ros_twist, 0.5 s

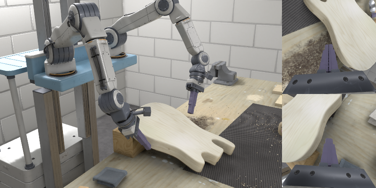R 749 -240 972, 22 51 -83, 41 -82 -40, 0. L 755 108 984, 10 -57 -82, -39 -78 49, 0. Camera 1295 -1088 1531, -53 78 -34, 83 55 -2

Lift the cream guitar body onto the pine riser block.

right_twist: {linear: {x: 0.025, y: 0.057, z: -0.021}, angular: {x: 0.01, y: 0.09, z: 0.10}}
right_gripper: {position: 0.000}
left_twist: {linear: {x: 0.002, y: -0.036, z: -0.038}, angular: {x: -0.04, y: 0.25, z: -0.04}}
left_gripper: {position: 0.005}
